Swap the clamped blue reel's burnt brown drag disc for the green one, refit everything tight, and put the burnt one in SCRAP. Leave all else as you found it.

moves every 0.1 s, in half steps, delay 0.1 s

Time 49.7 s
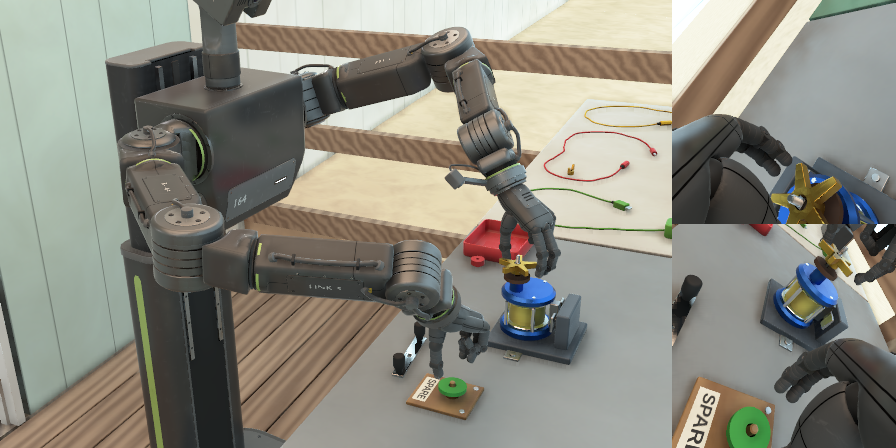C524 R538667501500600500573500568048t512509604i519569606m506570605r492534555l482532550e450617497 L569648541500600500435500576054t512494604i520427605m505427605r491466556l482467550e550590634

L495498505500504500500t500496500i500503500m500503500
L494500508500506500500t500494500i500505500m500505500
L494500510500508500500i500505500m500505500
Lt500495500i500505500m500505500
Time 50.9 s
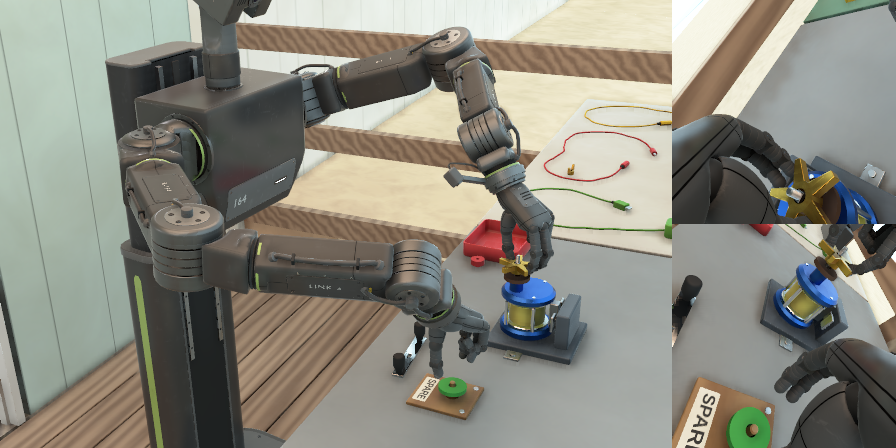C524 R538667501500600500573500568048t512509604i519569606m506570605r492534555l482532550e450617497 L569648542500600500437500578030t512483604i520440605m505441605r491466556l482467550e551590635

L497496503500478500500t501495500m500499500
L497496503500474500500t501497499i500502499m500503499
L497496505500472500500t501493499i500504500m500506499r500500498l501500499
L499496502499472498500t501489497i500507499m500508498l501500498
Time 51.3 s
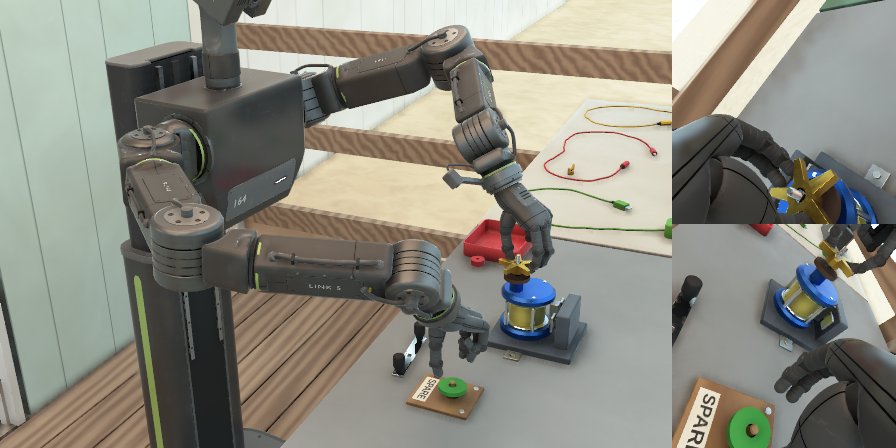C524 R538667501500600500573500568048t512509604i519569606m506570605r492534555l482532550e450617497 L569648542500600500428499570028t512481604i520439605m505442605r491466556l482467550e550589634

L499496502499474498500r500500497
L497494503500476500500t501491498i500504499m499505498l501500498
L497490503500482500500r500500498l500500498
L499482502t502491498m499506498r500500498
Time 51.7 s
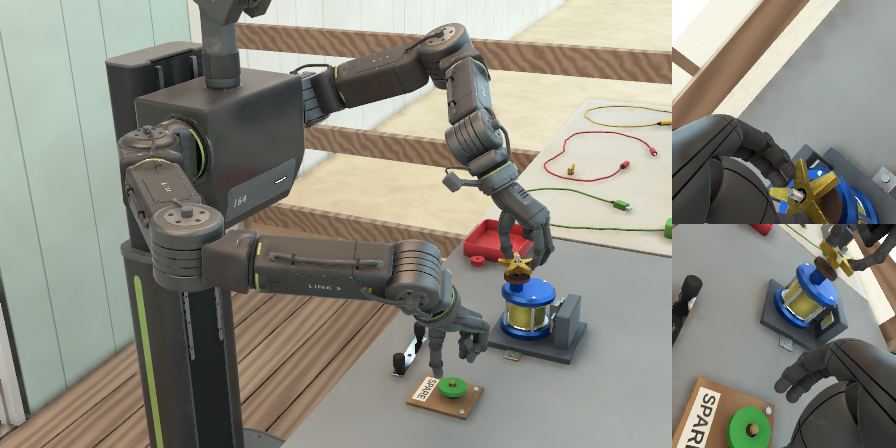C524 R538667501500600500573500568048t512509604i519569606m506570605r492534555l482532550e450617497 L569648542500600500419500559025t512480604i519441605m506443605r492466553l483467547e549588631

L499472502r500500498l500500498e493486496
L499464502r500500498e494484500
L499460502r500500498l500499498e494484500
L499460502t500492499m500505499r500500498e494484502
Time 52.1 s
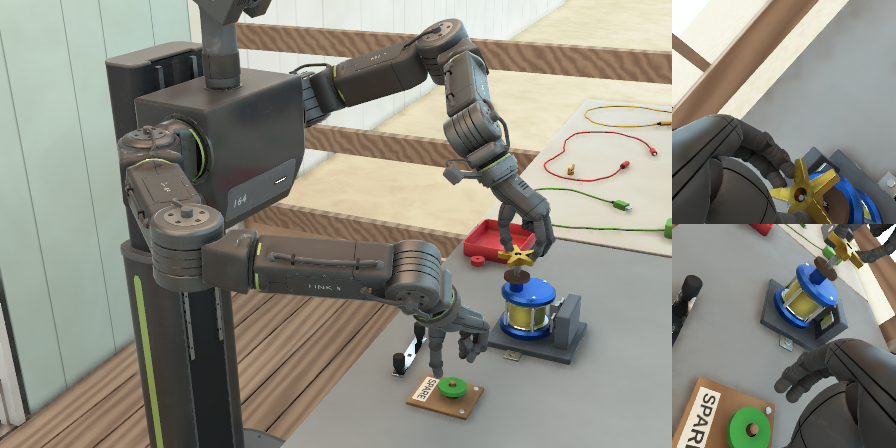C524 R538667501500600500573500568048t512509604i519569606m506570605r492534555l482532550e450617497 L568644542500600500417500556025t513480604i519441605m505443605r492467550l482467545e548586631

L499470504r500499498l500499498
hold
Ll500499499
hold
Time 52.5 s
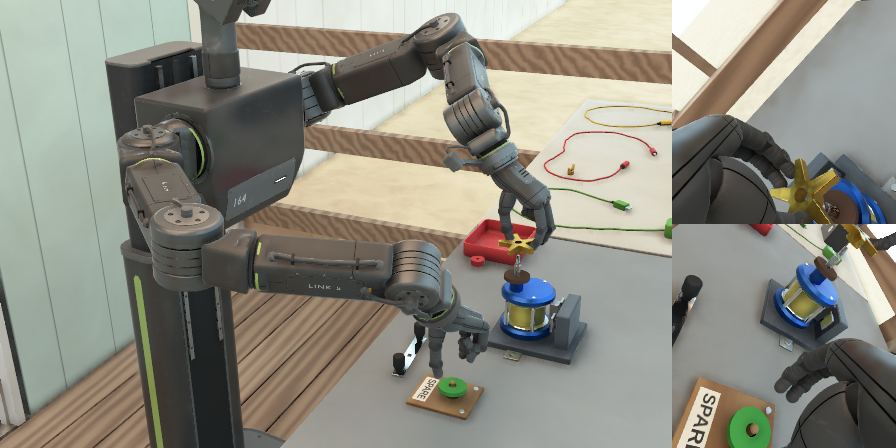C524 R538667501500600500573500568048t512509604i519569606m506570605r492534555l482532550e450617497 L568639542500600500417500556025t512480605i519441605m506443606r492466548l482466543e547583631

hold
L487494527498498501500i500502500m499506498r500499499
L474494553
L459510584
L452534601498498501500
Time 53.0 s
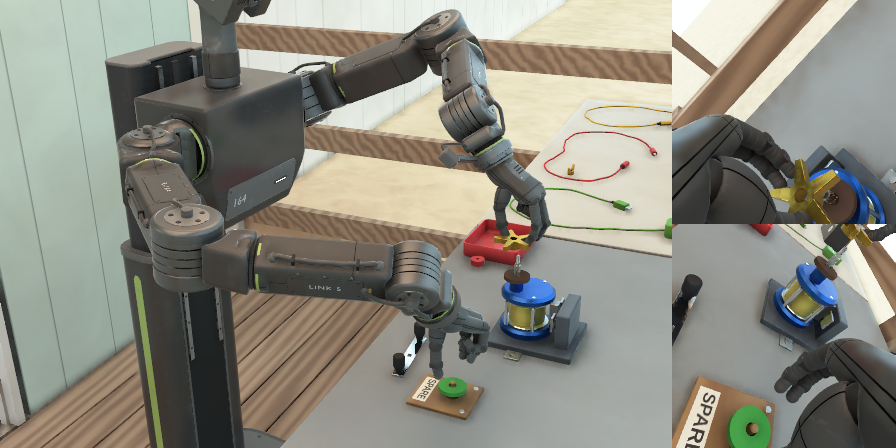C524 R538667500500600500573500568048t512509604i519569606m506570605r492534555l482532550e450617497 L566639546500600500417500556025t513480605i519441605m505443606r492465547l482465543e548582634

L452566601t500490497i500504499r500499500e519508576
L456590594497498503500t500488497m500507497e519522561
L462610577i500505499
L466622564499498502500t500488497m500508497
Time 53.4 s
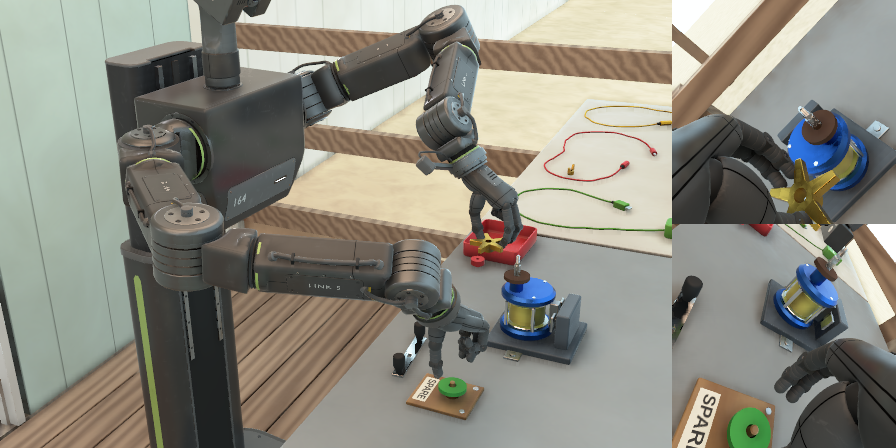C524 R538667501500600500573500568048t512509604i519569606m506570605r492534555l482532550e450617497 L559649562500600498416501555025t512479604i519441605m506443605r492464547l482465543e551583647

L474624547499498502500t500490498i500504500m499507498
L481616535t500492498i501502499m499506498e519564495
L489596520498498501500e514552490
L493574510i501502499
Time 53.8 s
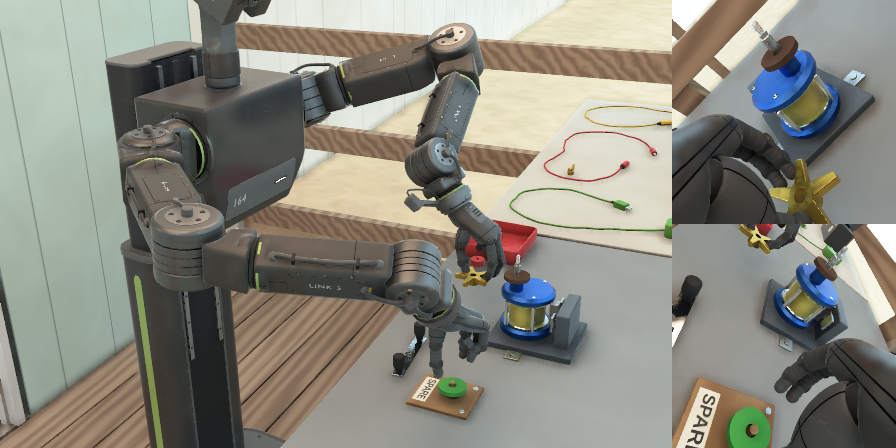C524 R538667501500600500573500568048t512509604i519569606m506570605r492534555l482532550e450617497 L556668569499600497416501554025t512480604i519442605m506443605r492464547l482465543e554592650

L495552505t501491498i500502500
L497534503t500493499m500505499
L499518502t500498500i500501500m500502500
Lt500501500i500500499m500499500
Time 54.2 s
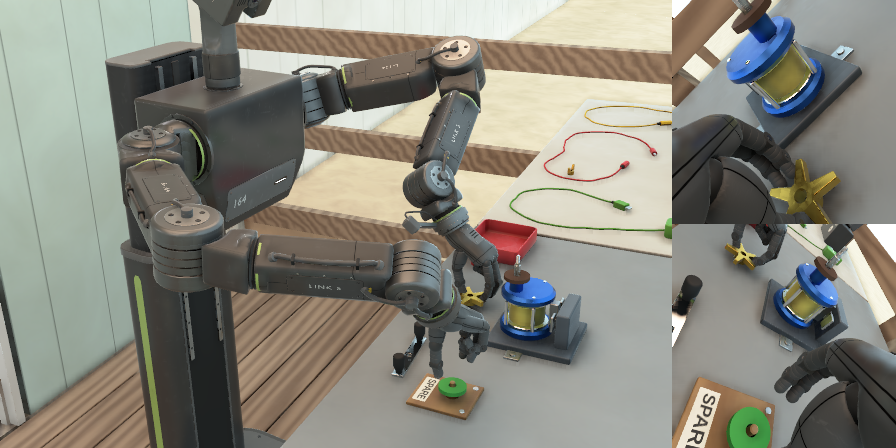C524 R538667501500600500573500568048t512509604i519569606m506570605r492534555l482532550e450617497 L555677569499600497416501553025t512480604i520442605m506443606r492464547l482465543e555597648

Lt500501500i500498500m500499500
Lt500502500i500497500m500498500
Lt500502500i500497501m500497500
Lt500506500i500493500m500492499r500501501l500501501
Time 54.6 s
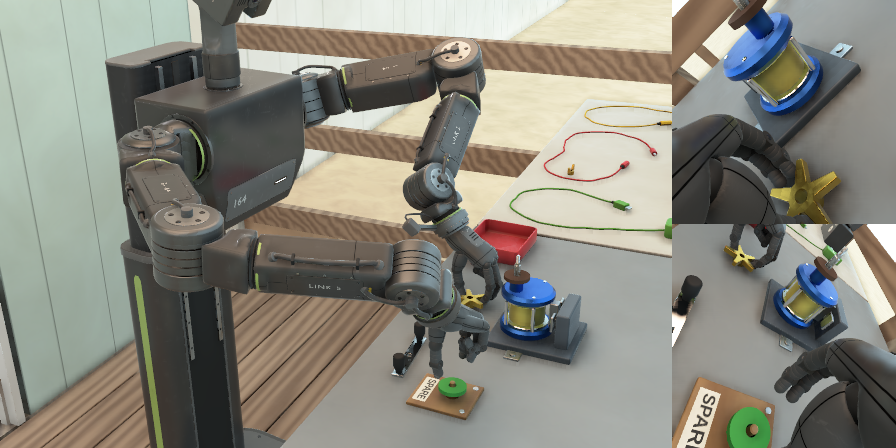C524 R538667501500600500573500568048t512509604i519569606m506570605r492534555l482532550e450617497 L555678569499600497416501553029t512482605i520440605m506441606r492464547l482465543e556598648

L499492502t501507500i500492500m499491499r500501504l500500502
L499482502i500495500r500501503l500501503
L499468502t501503500
L499460502r500502503l501502504
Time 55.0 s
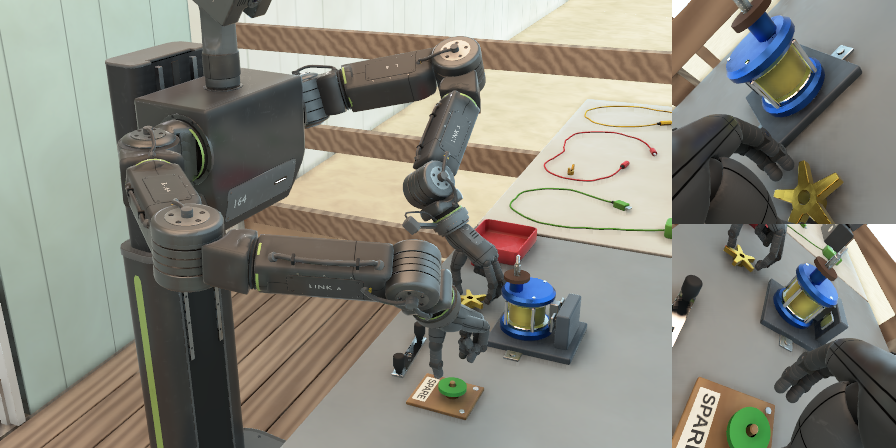C524 R538667501500600500573500568048t512509604i519569606m506570605r492534555l482532550e450617497 L555676570499600497416501554044t512489605i520432605m505432605r492465550l481465545e556598648

L498458501r500502503
L499464502m500501500
L498474501r500500502l500500502
hold
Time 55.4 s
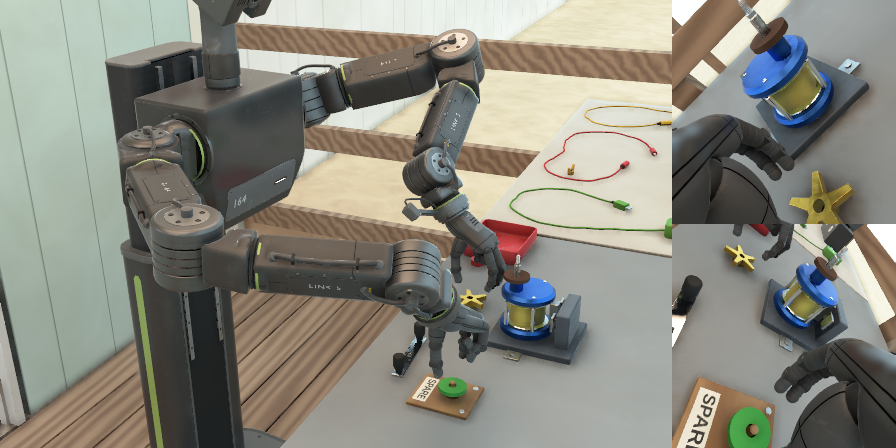C524 R538667501500600500573500568048t512509604i519569606m506570605r492534555l482532550e450617497 L555670569499600497416501554044t513489605i520433605m505432605r492467553l482467549e555594650

hold
Lr500499501
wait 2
R499514502 L500470500500502500500t500502500i500498500m500498500e495478504
R499530504 L503436497500506500500e489460512
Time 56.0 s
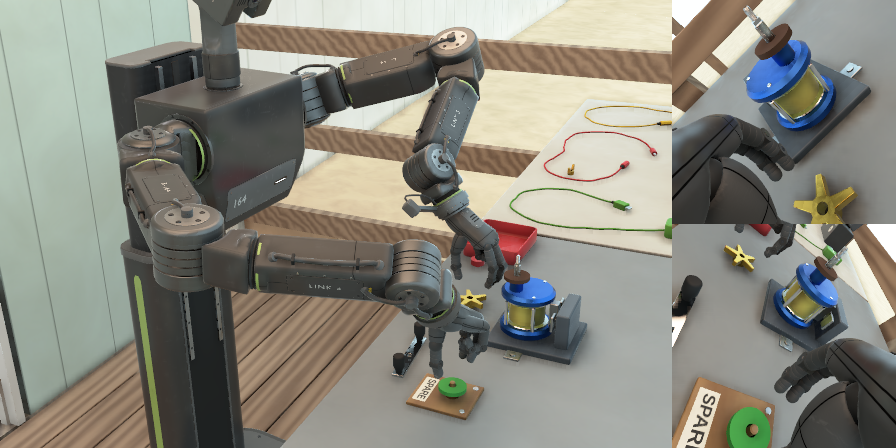C524 R538667501500600500573500568048t512509604i519569606m506570605r492534555l482532550e450617497 L555669569499600497416501553044t513489605i520433605m505433605r492466555l482467550e555594650

R499542504 L506398490500510500500e482442518
R499544502 L506376484502514499500e479438521
R499536502 L507362475502516499500e475436515
R499526502t500504500i500498500m500497500 L512356468502516499500e474442505
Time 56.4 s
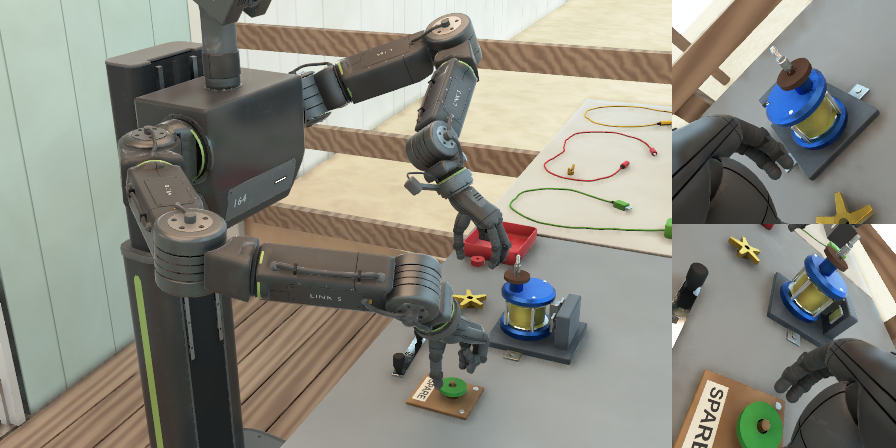C524 R538672501500600500573500568048t512509604i519569606m506570605r492534555l482532550e450620497 L556657568499600497418501557047t513491605i520431605m505431605r492466555l482467550e552586653

R499514502t500506500i500496500m500495500 L518358455502516499500e476450490
L523368442502518499500e479462471
Rt500505500i500495500m500495500 L531396420502518499500e484480442
R498500501t500504500i500495500m500495500 L539434404500518500500e487500418
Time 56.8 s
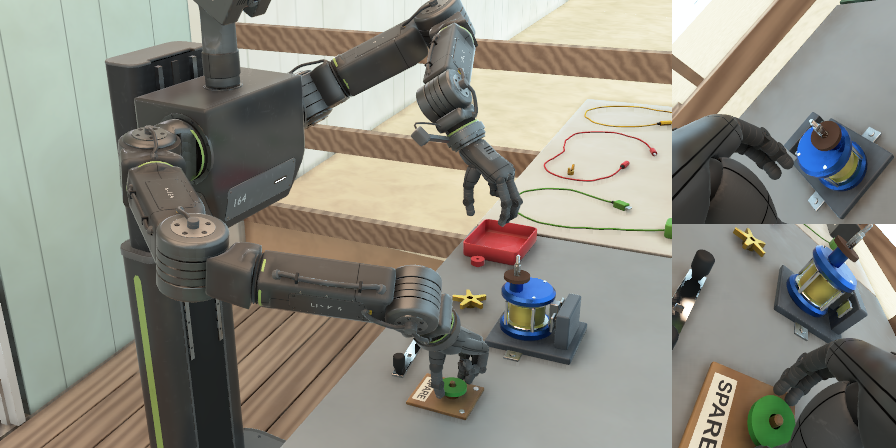C524 R538676501500600500573500568040t512514604i519566606m506566605r492534555l482532550e450621497 L559635562499600499423500564048t513491605i520431605m505431605r492466555l482467550e549577652

Rt500504500i500494500m500495500 L539500404499516498500
Rt500499500i500497500m500498500 L536560415499516498500
R499492502t500504499i500498499 L525604441499514498500
R499484502t501509499i500497499m500497499r500500498l500501498 L517622464499514498500
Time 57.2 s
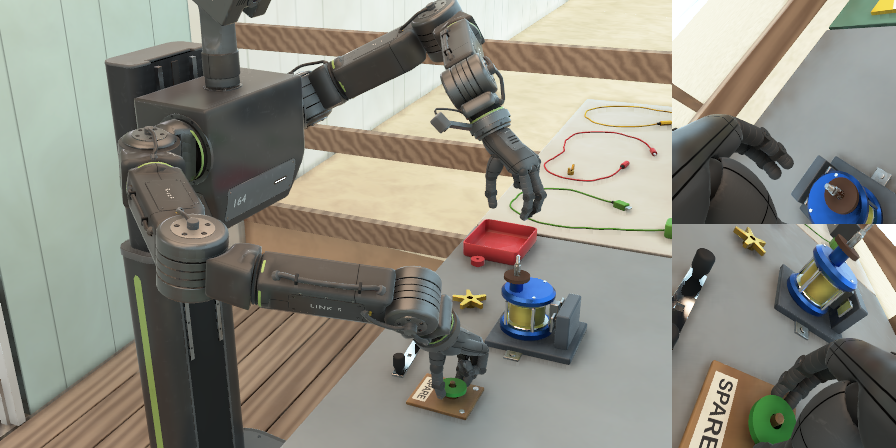C524 R538676501500600500573500568035t512515605i520562606m506562605r492534555l482532550e450621497 L565630547499600500430499571048t513491605i520431605m505431605r492466555l482467550e547579640

R499472502t501514498i500495499m500496499l501500498 L508614485499510498500e515554473
R499462504t501512498m500495498r500500497 L501594496
R499460504t501513498i499493499m499493498l501500498 L499568502
R499466502t501512498i499492499r500500498 L497544503t500497500i500503500m500502500
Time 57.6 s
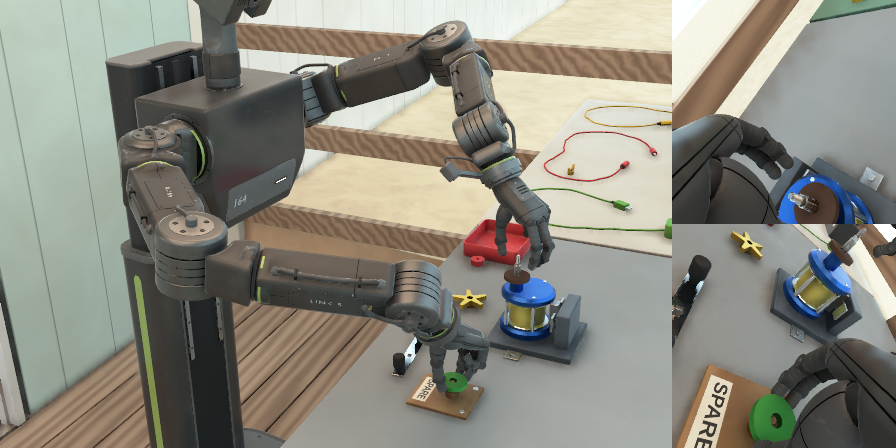C524 R538673501500600500573500568033t513517604i520563605m506562605r492534553l483533548e450620497 L567648542500600500434499575048t513491605i520431605m505431605r492466555l482467550e550588634

R499478502r500500498l500500498 L499526504t500495500i500505500m500505500
Rr500500498l500500498 L499512502t500495500
Rt500509498i500495499m500496499r500500498 L499504502t500495500i500505500m500505500
R499496502r500500498l500500498 Lt500496500i500505500m500504500
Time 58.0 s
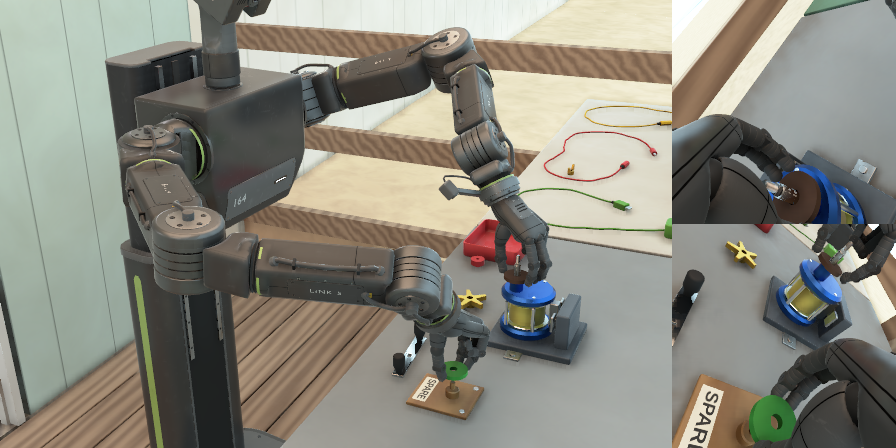C524 R538669501500600500573500568032t513517605i520562606m505561605r492534551l483533546e450618497 L567653542500600500435500576040t513487605i520435605m505435605r492466555l482467550e550590634

Rr500500498l500501498 Lt500496500i500505500m500504500
Ri499496499l500501499 L499498502t500501500i500505500m500504500
L499492502t500499500i500501500m501500500
Rr499501499l500501500 L499484502t500494499i500502499m500501499l500500499
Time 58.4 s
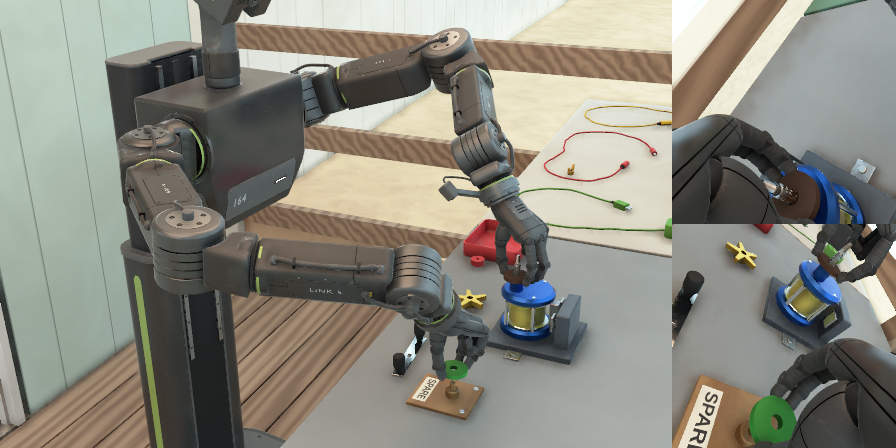C524 R538668501500600500573500568033t512516604i520561605m505561605r492534549l482534544e450618497 L567654542500600500435500576035t513486605i520439606m505438605r492466555l482467550e551591633

L499472502t501488498i500504499m500503499r500500497l500500498
L499460504t501486498i499505499m500505499l501500498
L499444502t501488498i499506499m500505499l501500498
L499432502t501488498i499507499m500507499r500500498l501499498
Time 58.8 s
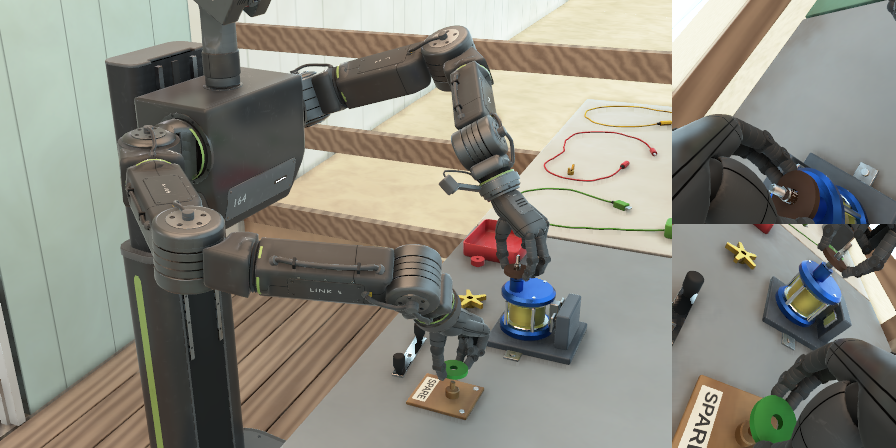C524 R538668501500600500573500568033t512516604i520562605m505561605r491535548l482535544e450618497 L567650542500600500435500576033t513484604i520438605m505438605r492466553l482467548e550589634

L499442502r500500498l500500498
Lr500500498l500500498
L499484502
Lr499500498l500500498
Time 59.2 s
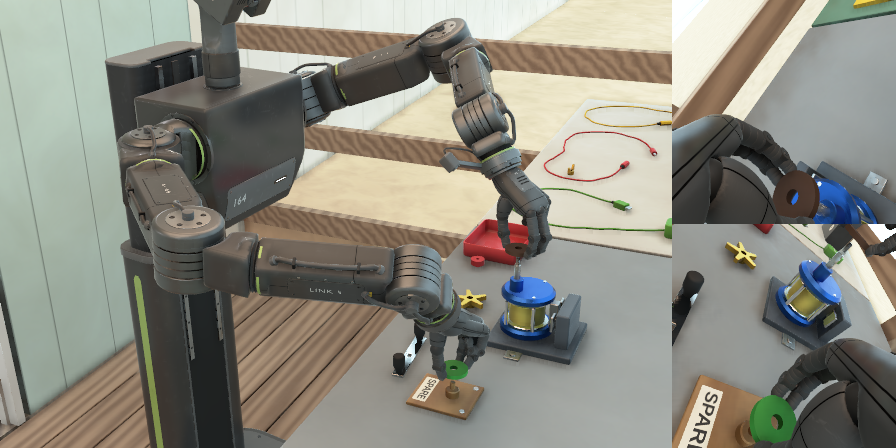C524 R538668501500600500573500568033t512516604i520562605m505561605r491535548l482535544e450618497 L567642542500600500435500576032t513484605i520439605m506438605r492466551l482467546e549586635

hold
hold
R509478518 L502488529r500499498l500499499e502490522
R521454536 L504480559e507482552
R537428556 L509480597e511480590
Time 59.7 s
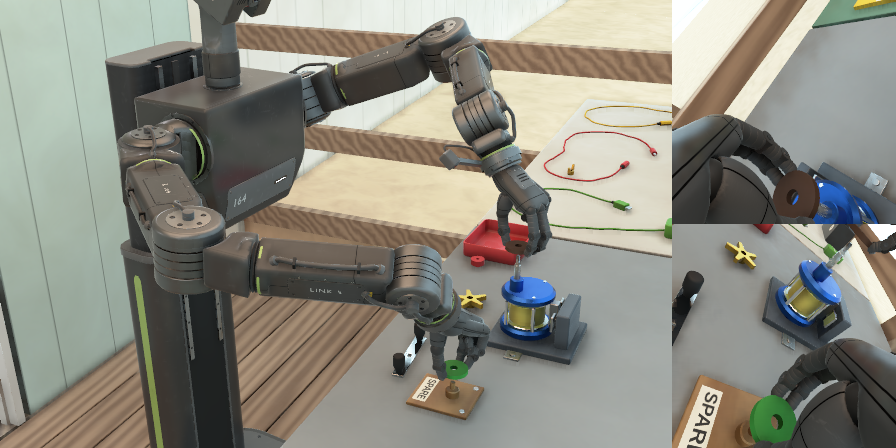C524 R538668501500600500573500568033t512516604i520562605m505561605r491535548l482535544e450618497 L567641542500600500435500576032t513484605i520439605m506438605r491466549l482466544e549586636

R546414572498500499500 L512490623
R555408584 L515506639
R561408591 L514520646m499506498r500499499l500499499
R564414594 L514530646e501522637
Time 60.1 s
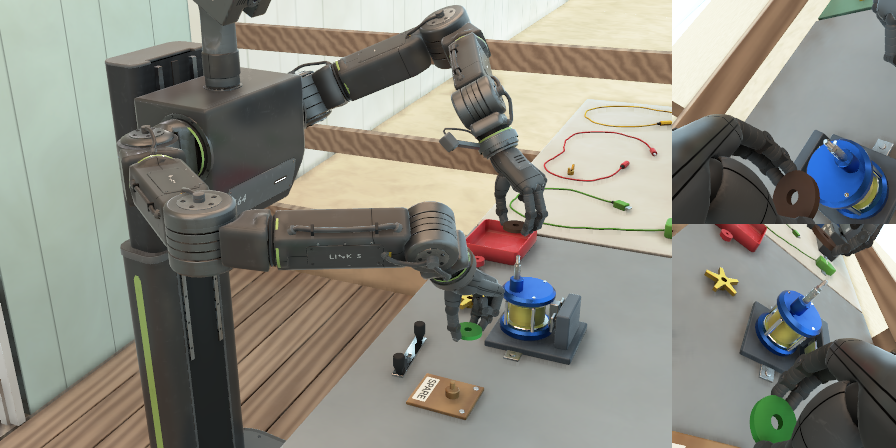C524 R545656511500600499573500568033t512516604i520562605m505561605r491535548l482535544e455612499 L569639559500600500435500576032t513484605i520439605m506439605r492465548l482466544e551583652

R567420597 L514540644
R569428603e576458555 L511544642
R569438605e576464562 L511548642
R566460600e570470563 L511552640
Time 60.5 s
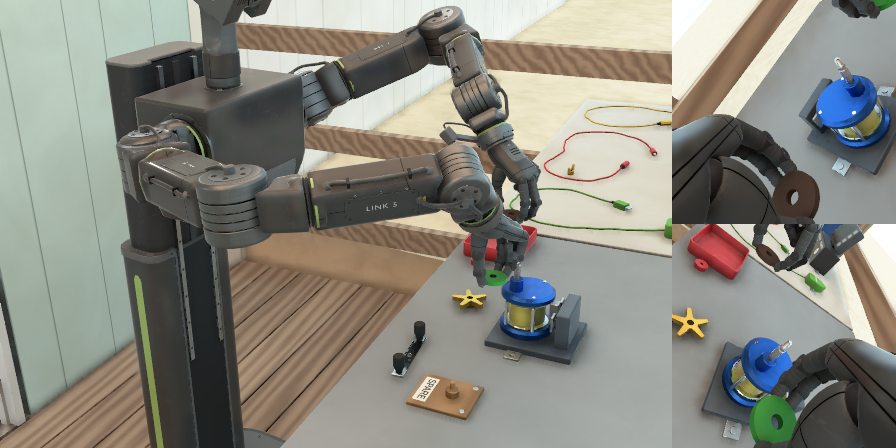C524 R556643526500600499573500568033t512516604i520562605m505561605r491535548l482535544e466606506 L571644581500600499435501576032t513484605i520439605m505439605r492465547l482465543e551588674

R559480589 L512556638
R543504563 L511560634e455580619
R525520538 L510564630
R509522516 L509564618
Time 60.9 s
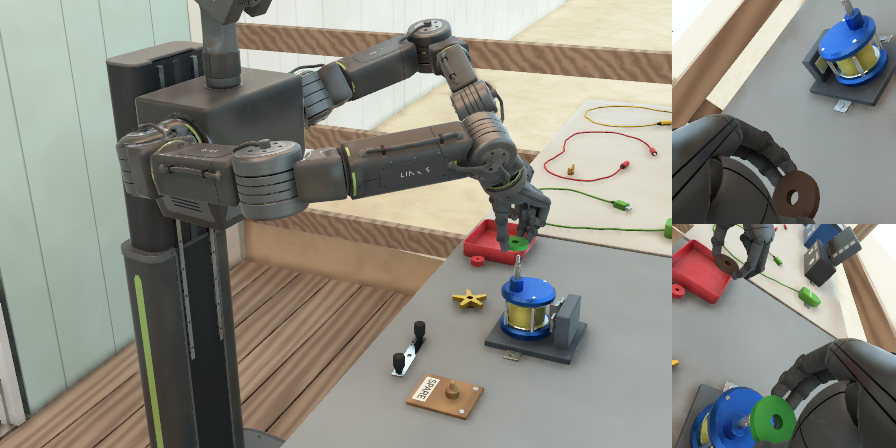C524 R566638541500600499573500568033t512516604i520562605m505561605r491535548l482535544e477602515 L574653604500600499435501576032t513484605i520439605m505439605r492465547l482465543e545598695

L506560602
L504554574
R498500499499502498500 L501546548
L500530523
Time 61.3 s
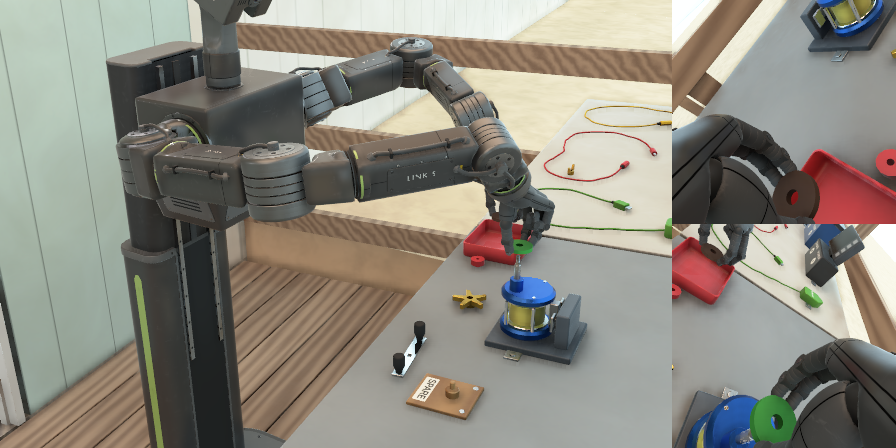C524 R567641543500600499573500568033t512516604i520562605m505561605r491535548l482535544e478603516 L575663621500600499435500576032t513484605i520439605m505439605r492465547l482465543e536609710

L498516509
hold
hold
hold
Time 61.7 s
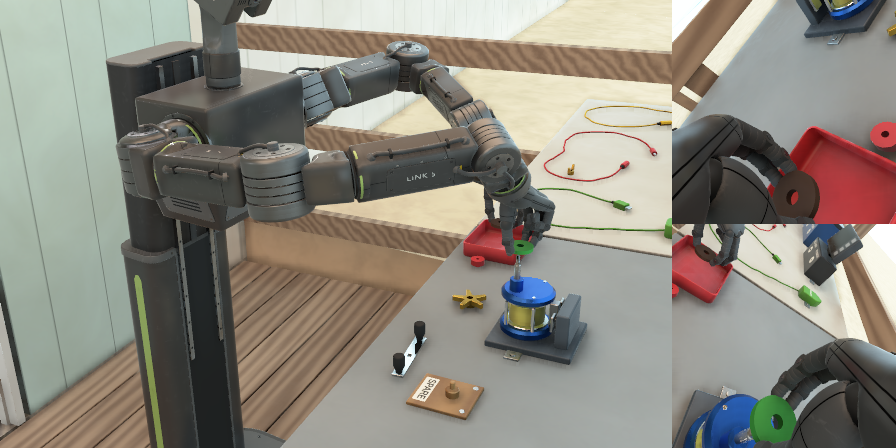C524 R568641543501600499574500568033t512516604i520562605m505561605r491535548l482535544e478603516 L576667624500600500435500576032t513484605i520439605m505439605r492465547l482465543e535611711

R496498501
hold
R494498500 L498498499
L497498497
R493498498
hold
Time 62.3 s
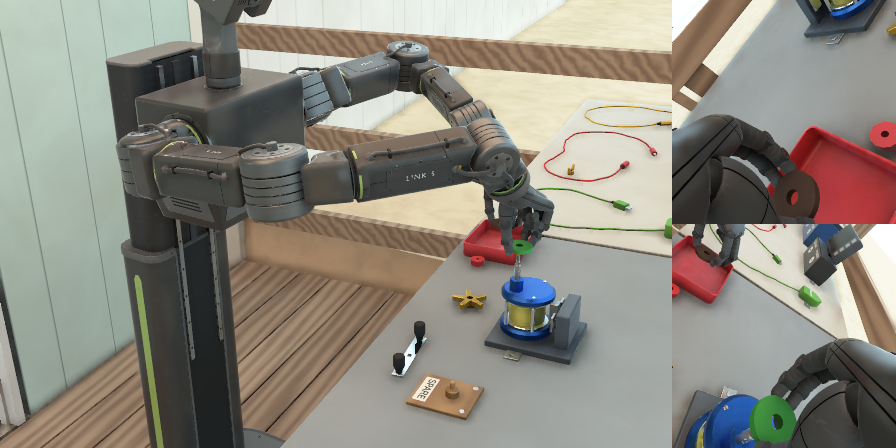C524 R567641543501600499574500568033t512516604i520562605m505561605r491535548l482535544e478603516 L576667624500600500435500576032t513484605i520439605m505439605r492465547l482465543e535611711

hold
hold
R498506499 L500516500
R498512499 L502534501
R498522499 L502550501
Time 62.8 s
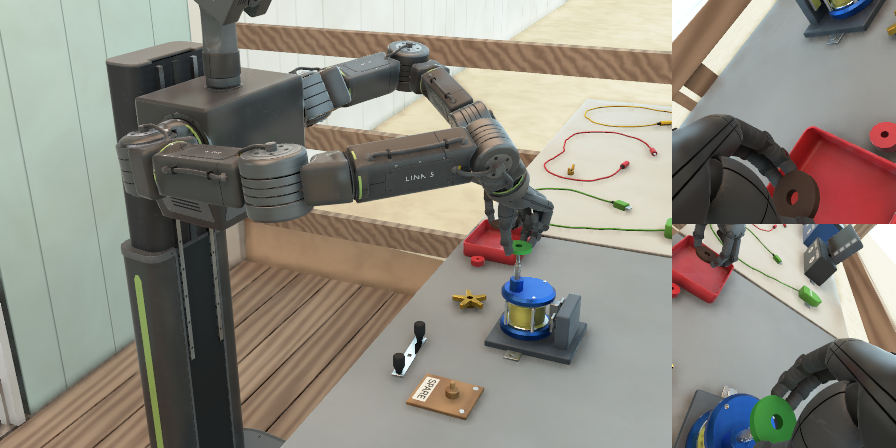C524 R567642542501600499574500568033t512516604i520562605m505561605r491535548l482535544e478603515 L576668623500600500435500576032t513484605i520439605m505439605r492465547l482465543e535611711

R498528501 L502554499
R498528501502500499500 L498544501e510512491
R498524499 L498530501t500491498i500505499m500505498r500499500e507512494
R496520499 Lt500497500i500502500m500502500r500499500
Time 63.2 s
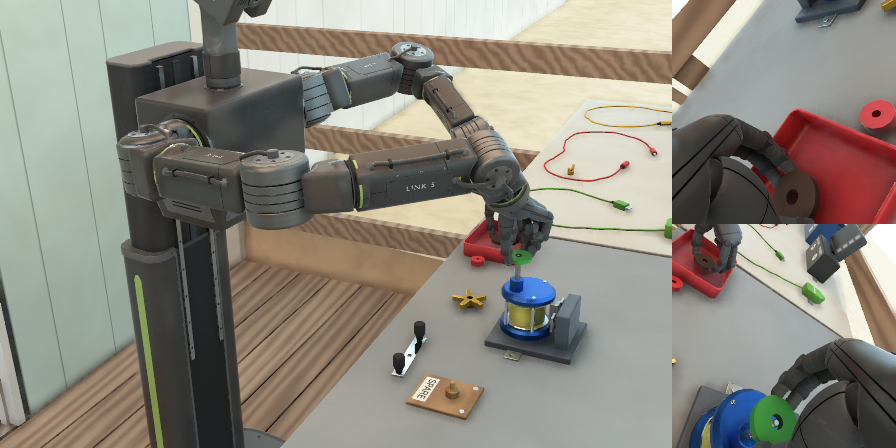C524 R567646542501600499574500568033t512516604i520562605m505561605r491535548l482535544e478606515 L577676623500600500435500576032t513484605i520439605m505439605r492465547l482465543e537612710

R496518499500500500500 L498506501t500501500i500499500m500499500r500501500
R496522499 Lt500501500i500498500m500498500r500501500
R496524499 Lt500501500i500498500m500498500
R498524501 Lt500502500i500497500m500497500
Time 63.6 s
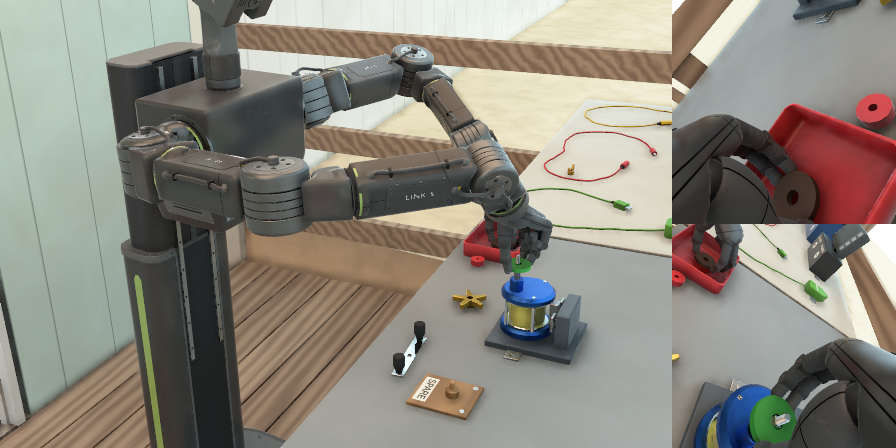C524 R567650542501600500574500568033t512516604i520562605m505561605r491535548l482535544e478608515 L577678624500600500435500576036t513486605i520437605m505437605r492465547l482465543e537613709

R498522499 L498496499t500505500i500494500m500495500r500500501l500501501
R496518501e502506501 L496482499t500508500i500491500m500491500r500501503
R496514499e502500501 L495464497t500501500i500498500m500498500r500501506l501502504
Re502502501 L492442486500498500500t500499500l500501503
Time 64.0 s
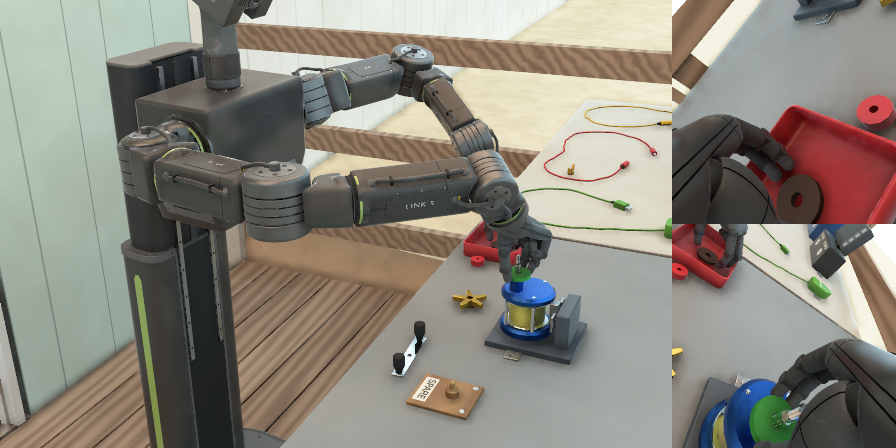C524 R567653542501600500574500568033t512516604i520562605m505561605r491535548l482535544e478610515 L577677624500600500435500576048t512491605i520430606m505431605r492466549l481466544e537613710

R496504499 L485430469500496500500l501501505
L472436437500490500500i500501500r500500502e536480457
L459452406500486500500r500500502l501500503
L450470383500484500500
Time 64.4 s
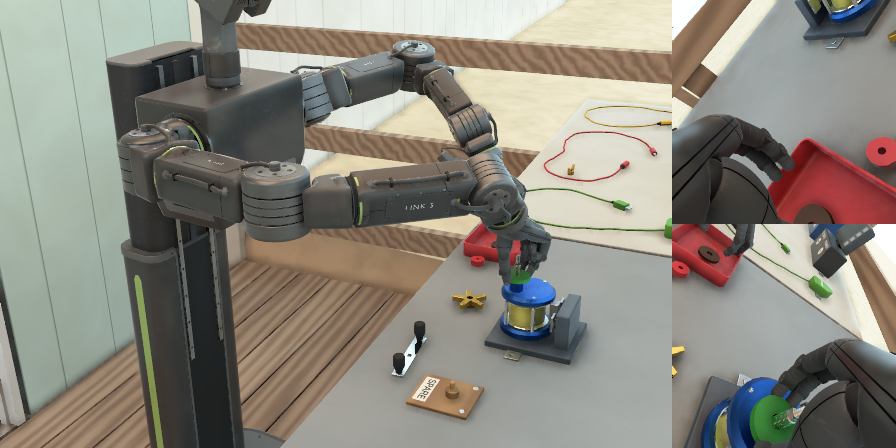C524 R567654542501600500574500568033t512516604i520562605m505561605r491535548l482535544e477610515 L574667618500600500432500574044t513489605i520433605m505432605r492466553l482467549e538610708

L447480372500484500500r500500502l500500501
L444488370499482498500e569468364
L444494368499482498500e561472350
L444498368499482498500e551478342
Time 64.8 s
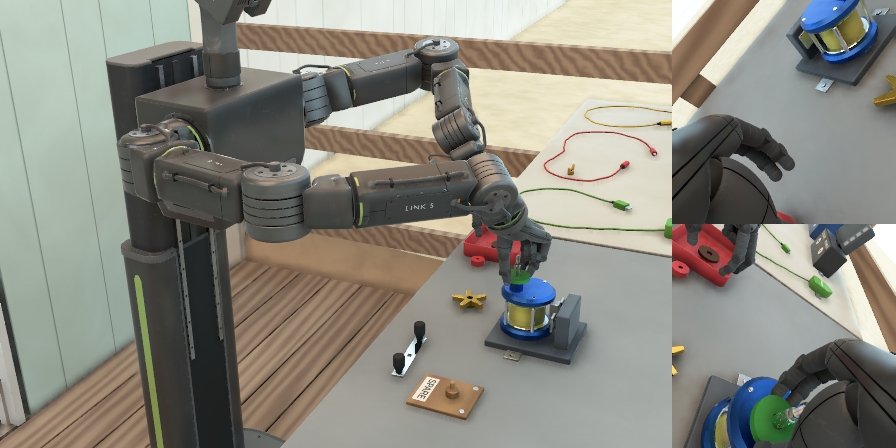C524 R567654542501600500574500568033t512516604i520562605m505561605r491535548l482535544e477610515 L566664598500600501426499567044t513489605i520433605m505433605r492466555l482467550e549605691

L444504370498482501500e538488340
R498500501 L447508380498484501500e524494352
L453516395498486501500e513500370
L465522422498490499500e505508399
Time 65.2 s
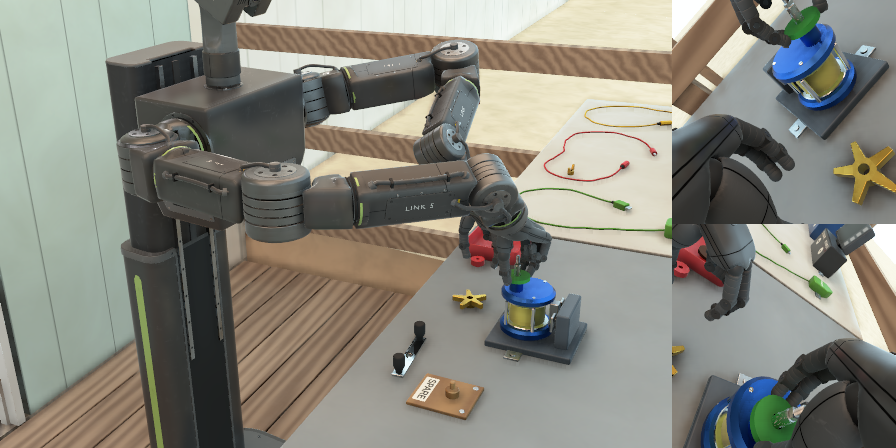C524 R567654542501600500574500568033t512516604i520562605m505561605r491535548l482535544e477610515 L558665578500600501419499559044t513489605i520433605m505433605r492466556l482467550e556602667

Rt500510498i499494499m501495498r500501499l500500499 L475526449498492499500e503518430
Rt500509499i499495500m501496499 L487520475e502516462
hold
Ri499495499 L497504497500500500500
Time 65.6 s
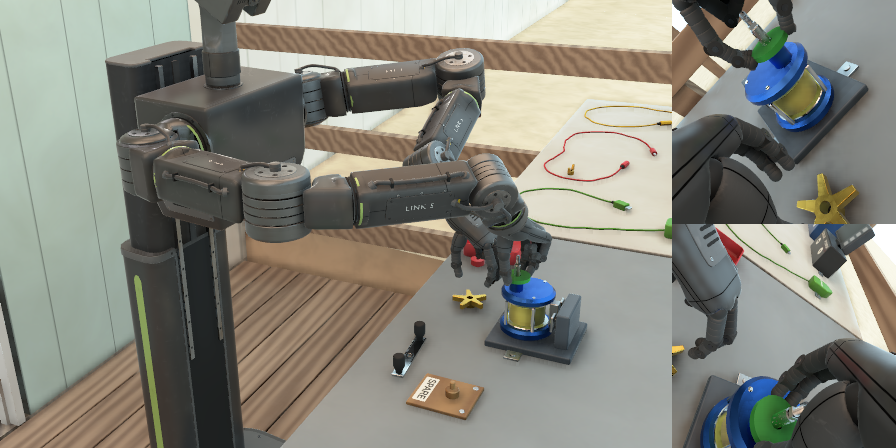C524 R567654542501600500574500568033t512516604i520562606m506561605r491535547l482535543e478610515 L555669569500600500417500556044t513489605i520433605m505433605r492466556l482467550e557604653

Rt500510498
Rt501511498i499494499m500495499 L498500501
Rt501510498i499496499m500496499
hold
Rt501510498i499495499m500495499
Rt501509498m500496499 L499500502
Rt501509499
hold
